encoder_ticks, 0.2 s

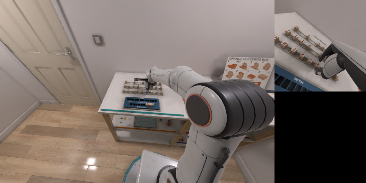R joints -25 13 107 -29 29 23, 636 251 54, 0 -1 -100, 98 19 0, 17, tips 21 40 177, 21 95 178, 9 62 105, -14 57 94, -30 56 84. Torso joints 363. Base. Camera 20 179 633, 69 19 -70, 27 -96 0
1765,2197,3268,1722,2377,2310,17,21,40,177,21,95,178,9,62,105,-14,57,94,-30,56,84,363,0,0,2048

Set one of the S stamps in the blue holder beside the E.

1766,2205,3276,1716,2358,2326,11,21,44,177,21,90,178,9,62,105,-14,57,94,-30,55,85,363,0,0,2048
